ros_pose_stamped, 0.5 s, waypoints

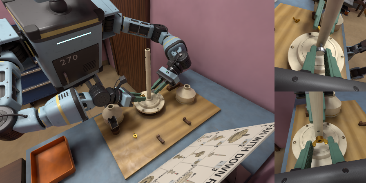R 489 95 107, 24 84 -49, 97 -17 17, 32. L 505 177 108, -17 -86 -49, -98 19 0, 19. Base. Camera 854 -230 575, -58 48 -66, 69 72 -7
right_pose: {position: {x: 0.4892, y: 0.0946, z: 0.1071}, orientation: {x: -0.635, y: -0.586, z: -0.429, w: 0.263}}
right_gripper: {position: 0.0324}
left_pose: {position: {x: 0.5054, y: 0.1765, z: 0.1076}, orientation: {x: 0.548, y: -0.666, z: 0.323, w: 0.390}}
left_gripper: {position: 0.0185}
base: {forward: 0.0000, left: 0.0000, turn_left: 0.000}

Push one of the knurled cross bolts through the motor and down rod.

right_gripper: {position: 0.0001}
left_pose: {position: {x: 0.5031, y: 0.1639, z: 0.1076}, orientation: {x: 0.548, y: -0.666, z: 0.323, w: 0.390}}
left_gripper: {position: 0.0000}
base: {forward: -0.0001, left: 0.0002, turn_left: 0.000}
